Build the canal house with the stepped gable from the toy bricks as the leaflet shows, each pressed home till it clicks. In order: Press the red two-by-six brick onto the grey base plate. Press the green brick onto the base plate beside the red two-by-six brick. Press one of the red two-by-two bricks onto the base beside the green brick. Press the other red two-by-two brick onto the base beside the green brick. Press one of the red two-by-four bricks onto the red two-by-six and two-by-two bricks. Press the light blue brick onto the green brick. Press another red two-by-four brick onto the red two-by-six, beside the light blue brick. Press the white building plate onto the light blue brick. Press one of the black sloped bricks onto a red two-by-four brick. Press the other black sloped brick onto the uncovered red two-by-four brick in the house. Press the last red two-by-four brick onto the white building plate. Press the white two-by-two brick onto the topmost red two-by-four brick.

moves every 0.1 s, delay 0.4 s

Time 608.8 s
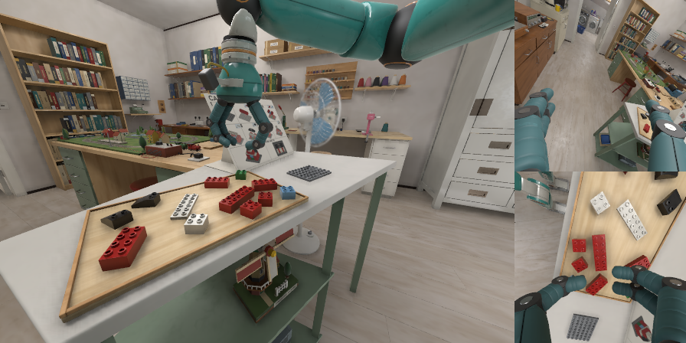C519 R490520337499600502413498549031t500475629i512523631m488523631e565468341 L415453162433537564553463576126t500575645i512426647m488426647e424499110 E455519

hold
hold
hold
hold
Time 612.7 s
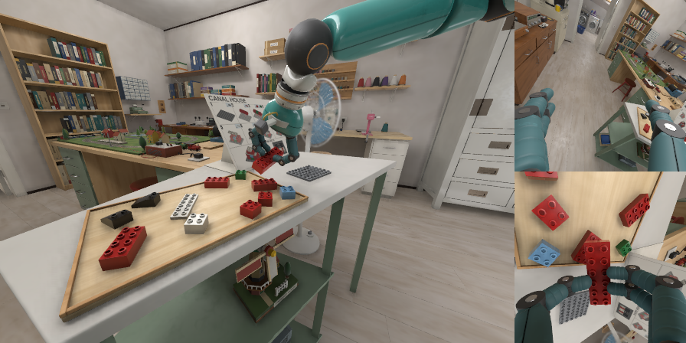C519 R511524360481584551425454548018t500481629i512516630m488516630e592446326 L415453162433537564553463576126t500575645i512426647m488426647e424499111 E455519

R528505534478507495500
R524506530475506496500
R522509527474504497500
R521513525476503498500
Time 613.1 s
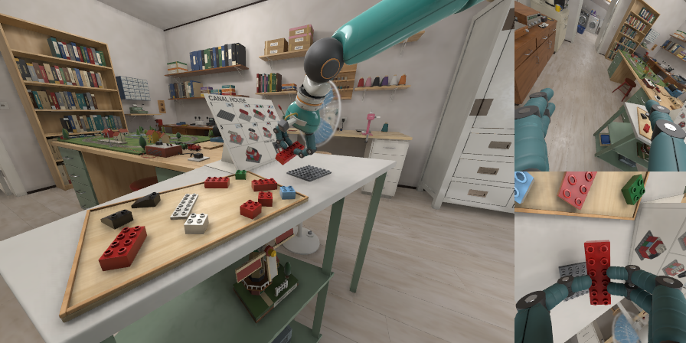C519 R528524378493587549432460562018t500480629i512516630m488516630e594441323 L415453162433537564553463576126t500575645i512426647m488426647e424499111 E455519

R516520519482503498500e479533518
R512524513489502499500
R507517507495501499500
R503506502
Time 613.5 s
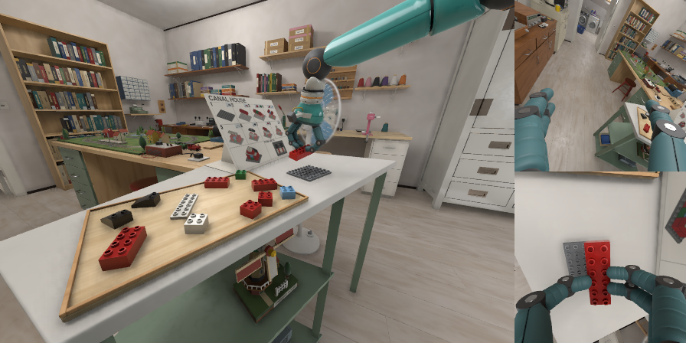C519 R538528390500599514436490576018t500480629i512516630m488516630e588456331 L415453162433537564553463576126t500575645i512426647m488426647e424499111 E455519

hold
R500500500
R500501501
R499505501499500499500
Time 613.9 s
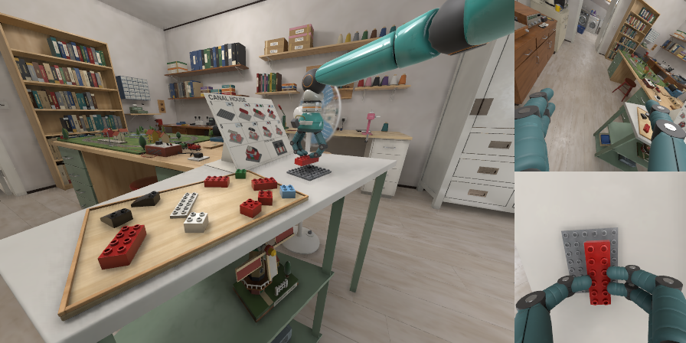C519 R542535394501600498438502578018t500481629i512516630m488516630e583462334 L415453162433537564553463576126t500575645i512426647m488426647e424498110 E455519

R498509501498499498500
R498511501
R500510501
R500508500
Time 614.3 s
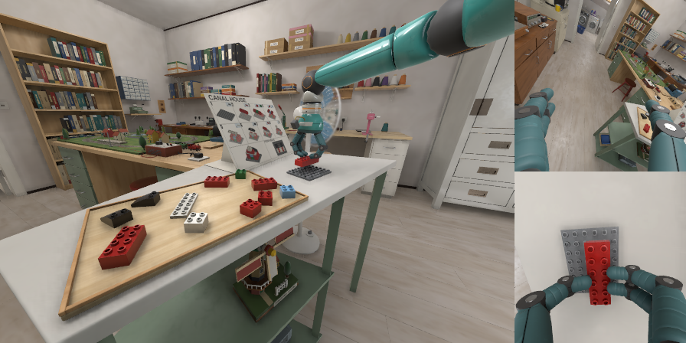C519 R542535394502600499438502578018t500481629i512516630m488516630e583463335 L415453162433537564553463576126t500575645i512426647m488426647e424498110 E455519

R500506500
R498504501
R497502501
R499502501
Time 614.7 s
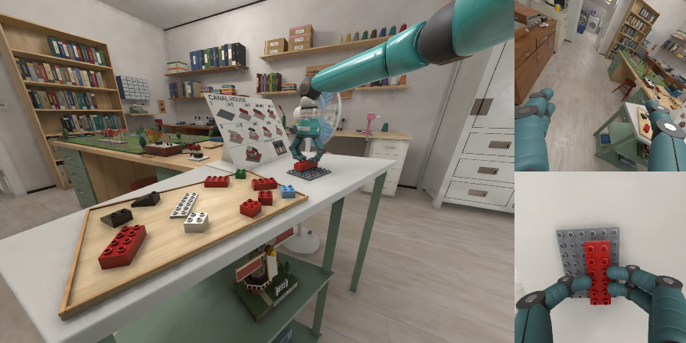C519 R542540394503600497437505578018t500481629i512516630m488516630e581466336 L415453162433537564553463576126t500575645i512426647m488426647e424498110 E455519

R503502501
R504503500
R503505499
R501513498
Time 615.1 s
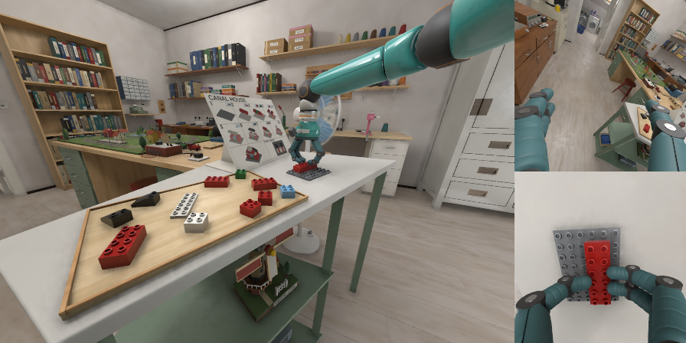C519 R541541395503600497437504578018t500480629i512516630m488516630e580466336 L415453162433537564553463576126t500575645i512426647m488426647e424498110 E455519

R500522498
R500523498
hold
hold
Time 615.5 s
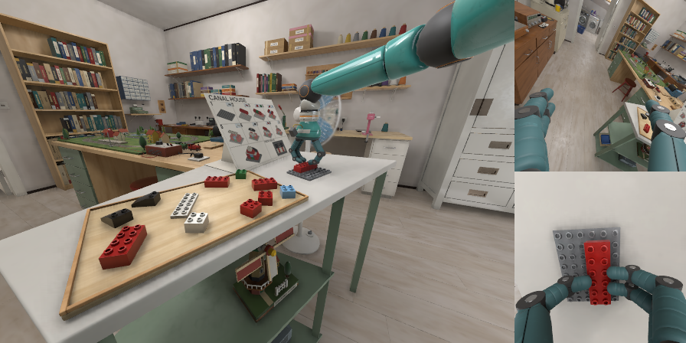C519 R542541395503600498437504578019t500481629i512516630m488516630e581466336 L415453162433537564553463576126t500575645i512426647m488426647e424498111 E455519

hold
R501514497498500499500
R500512498
R500517497
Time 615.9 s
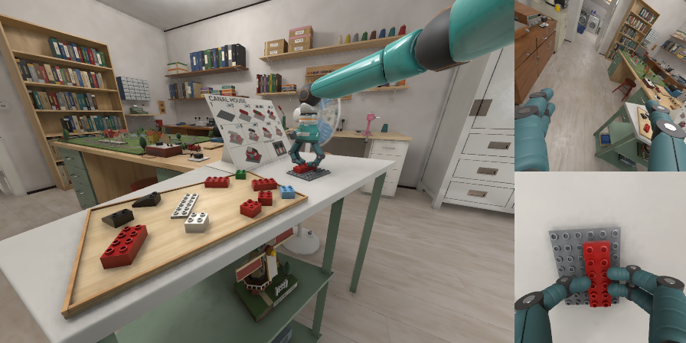C519 R542543396503600498437503578019t500480627i512516628m488516628e581468337 L415453162433537564553463576126t500575645i512426647m488426647e424498111 E455519

R500521497
R501522497
hold
hold
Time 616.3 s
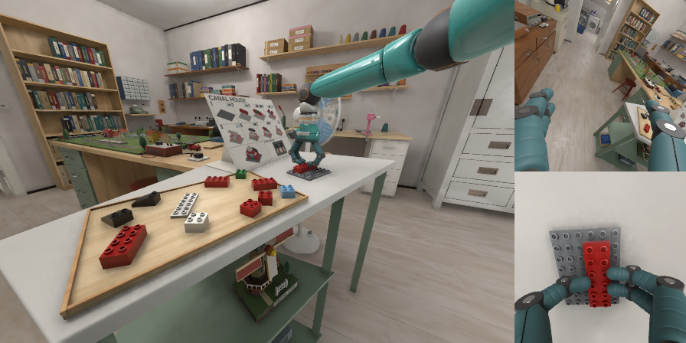C519 R542543395503600498437503578019t500480627i512516628m488516628e580467336 L415453162433537564553463576126t500575645i512426647m488426647e424498111 E455519

R501512497
R500504498t500508498i500494499m500494499
R500500499t500502499i500497500m500497500
R500497499t500499499i500500499m500500499
Rt500497499i500502499m500502499
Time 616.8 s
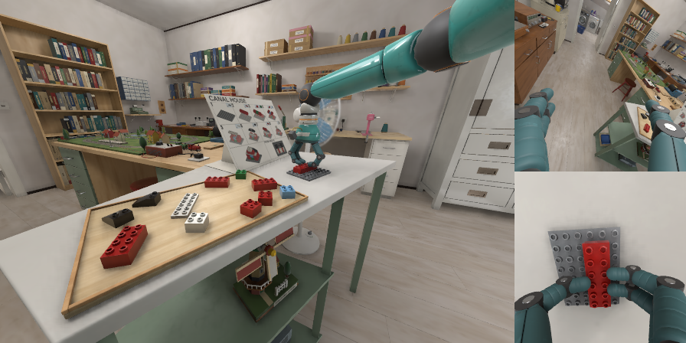C519 R542543396503600498438503578019t500480627i512516627m488516628e580468337 L415453162433537564553463576126t500575645i512426647m488426647e424498111 E455519

R500498500
hold
hold
Rt500500499
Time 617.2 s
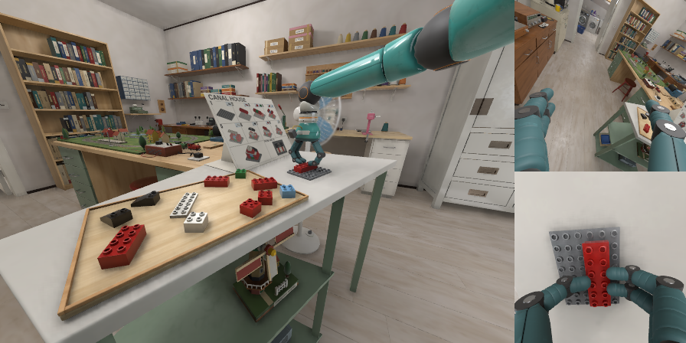C519 R542541395504600497437505578019t500479628i512515628m488516628e580467336 L415453162433537564553463576126t500575645i512426647m488426647e424498110 E455519

hold
hold
R500497500
R500495500
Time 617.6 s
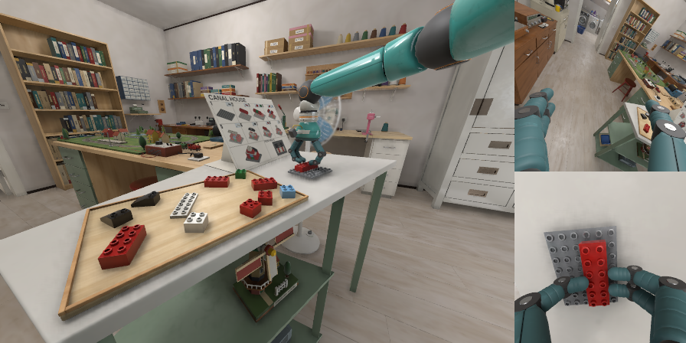C519 R542541395503600497437505578024t500477627i512517627m488518628e580467336 L415453162433537564553463576126t500575645i512426647m488426647e424498110 E455519

R500496500
hold
Rt500501500
hold
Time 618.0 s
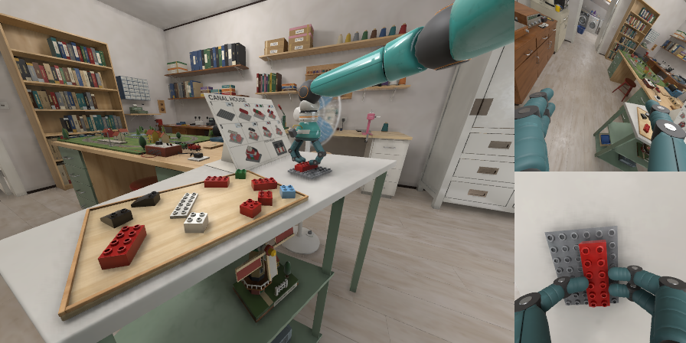C519 R542541395503600497437505578024t500477627i512518627m488518628e581466336 L415453162433537564553464576126t500575645i512426647m488426647e424498110 E455519

R500501500501500501500
R501502500505500504500
R501503499510500508500
R501501499512500510500
R501498499512500510500t500501502i500499503m500499503
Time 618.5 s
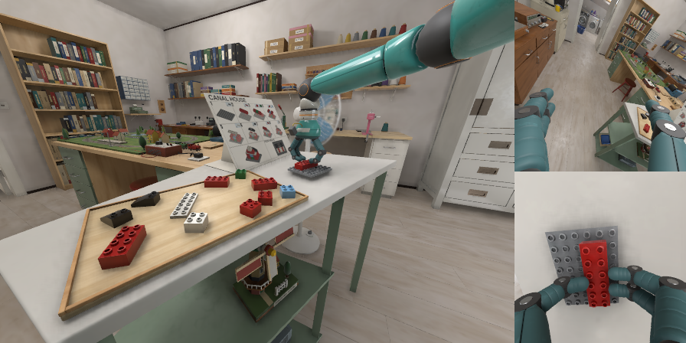C519 R542540395503600497437504578023t500478627i512518627m488518628e581466336 L415453162433537564553463576126t500575645i512426647m488426647e424498110 E455519

R501499498507499506500t500502502i500502503m500502503
R501500497t500505500i500500501m500499501
R501502498500500501500t500508497i500496498m500496498
R502501498t500509495i500494497m500494497
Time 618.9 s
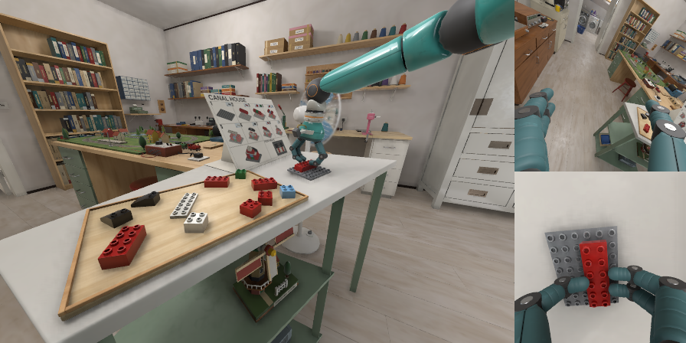C519 R542541395492599511438486577023t500478627i512518628m488518628e590458331 L415453162433537564553463576126t500575645i512426647m488426647e424498110 E455519

Rt500507496
R501500500499500499500t500509496i500493497m500492497
R500501501496500496500
R499502501492500493500
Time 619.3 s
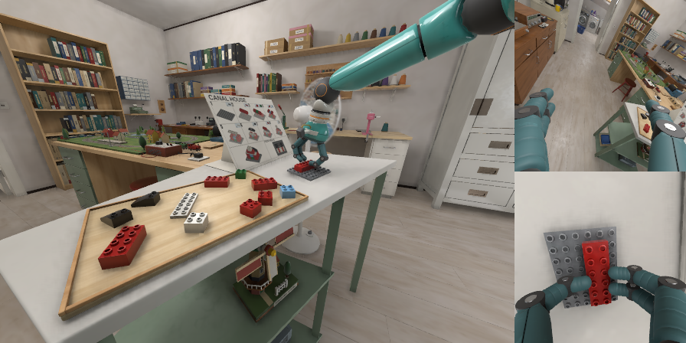C519 R542541394488598515438481576019t500481628i512517629m488518630e591455329 L415453162433537564553463576126t500575645i512426647m488426647e424498110 E455519

R499503501489500492500
R499504501489500491500
R500505500490500491500i500494498m500494497
R499506499491500493500t500508495
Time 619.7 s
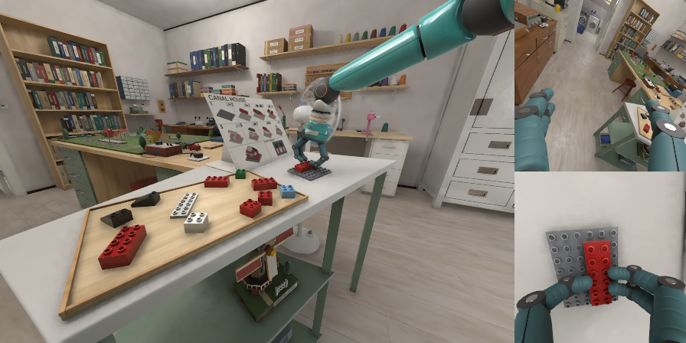C519 R543541394492599511438486577019t500482629i512517629m488517630e589459331 L415453162433537564553463576126t500575645i512426647m488426647e424498110 E455519

R500506499495500496500i500495499m500495498
R500506499498500498500t500508496i500496499
R500503499
R500499499
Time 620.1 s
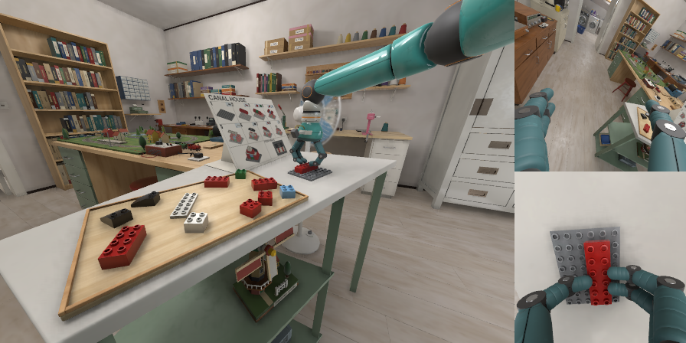C519 R543542394504600496437506578019t500481629i512517629m488517629e580468336 L415453162433537564553463576126t500575645i512426647m488426647e424498110 E455519

R500494499502500502500
R501490500504500503500
R501491500503500503500
R500497500501500501500t500507495m500495498
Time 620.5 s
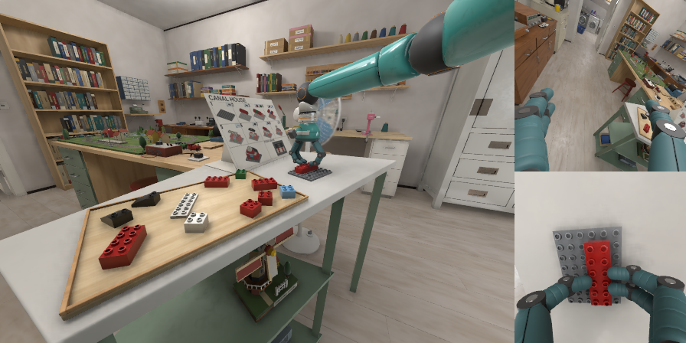C519 R542542394507600493437510577019t500481630i512517629m488517629e579469337 L415453162433537564553463576126t500575645i512426647m488426647e424498110 E455519

Rt500506496
Ri500496499m500496499
hold
hold
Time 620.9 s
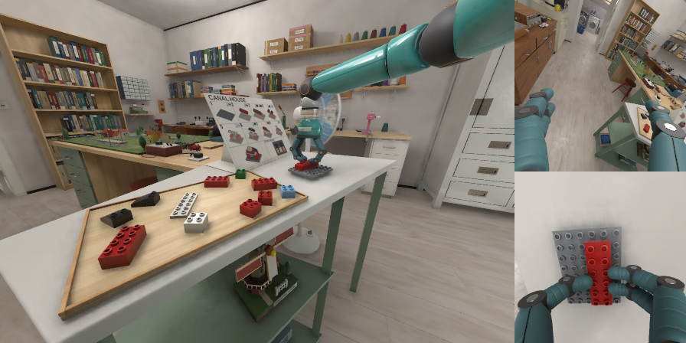C519 R543539394503600496437505578019t500482630i512517630m488517630e582466335 L415453162433537564553463576126t500575645i512426647m488426647e424498110 E455519

Rm500496498
hold
R500502500501500501500i500496498
R500505500
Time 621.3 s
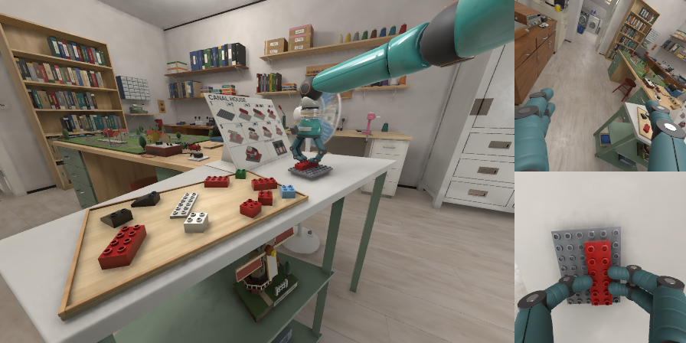C519 R543539394504600496437505578019t500482629i512517630m488517630e582466335 L415453162433537564553463576126t500575645i512426647m488426647e424498110 E455519

R501506499501500501500
R500506500501500501500
R500503500
Rt500504498i500497499m500497499
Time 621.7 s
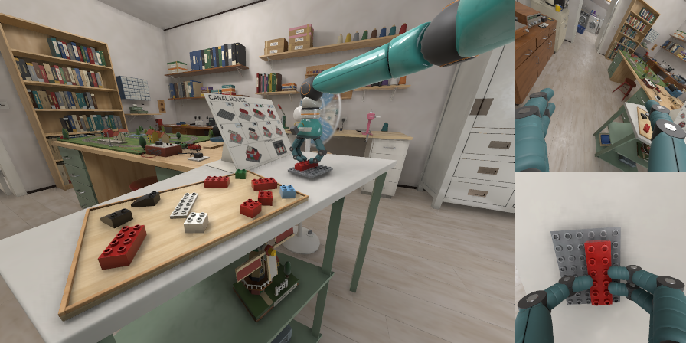C519 R542540394503600497437504578019t500482629i512517630m488517630e582466335 L415453162433537564553463576126t500575645i512426647m488426647e424498110 E455519

R500501500t500501499i500499499m500499499
Rt500499500i500501500m500501500
Rt500498500i500502500m500502500
Rt500496500i500504500m500504500
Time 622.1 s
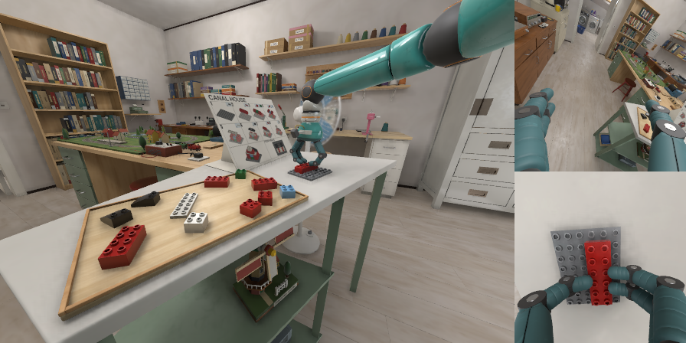C519 R543542394502600498437503578019t500482629i512517630m488517630e583466335 L415453162433537564553463576126t500575645i512426647m488426647e424498110 E455519

hold
hold
hold
hold
hold
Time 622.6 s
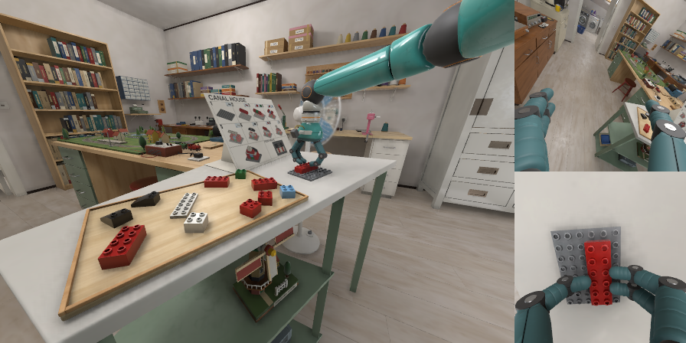C519 R543542394502600498437503578025t500478629i512520630m488520630e583466335 L415453162433537564553463576126t500575645i512426647m488426647e424498110 E455519

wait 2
R498486499503501500500t500499500i500501500m500501500
R496473498507503501500
R491470495514505502500t500499500
R484478492521506503500
R480484491525506504500
R478488490526506506500
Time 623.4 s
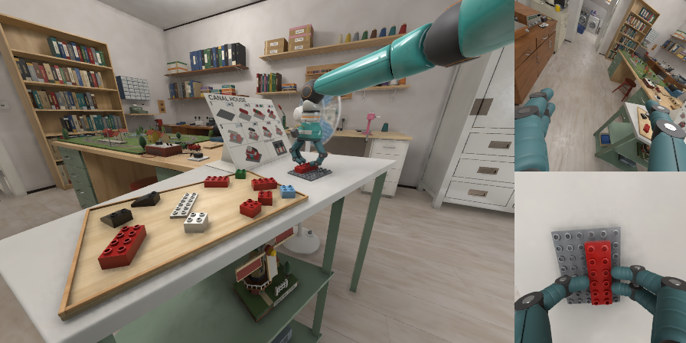C519 R542538394502600501438500578028t500477629i512522630m488522630e585462333 L415453162433537564553464576126t500575645i512426647m488426647e424498110 E455519

R476491489524507509500
R473493488521508512500
R465494486514511515500
R458494486505513517500
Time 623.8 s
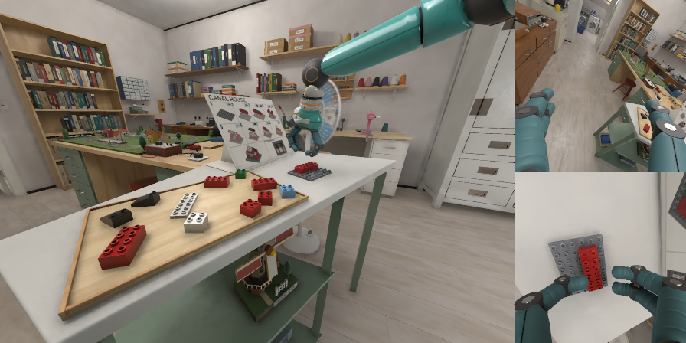C519 R535529391499594533445472579029t500477629i512522630m488522630e592449327 L415453162433537564553464576126t500575645i512426647m488426647e424498110 E455519

R454496486499514518500e489525514
R454498487495513517500e485526515
R459500488487512512500
R465504490479511505500
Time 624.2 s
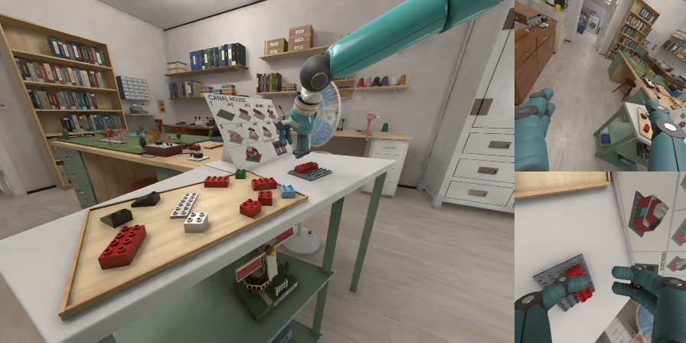C519 R521525386489581557464443574029t500477629i512522630m488522630e591450328 L415453162433537564553464576126t500575645i512426647m488426647e424498110 E455519

R469501494476509500500
R473505494474507496500
R475507494474507493500
R475511494476506492500
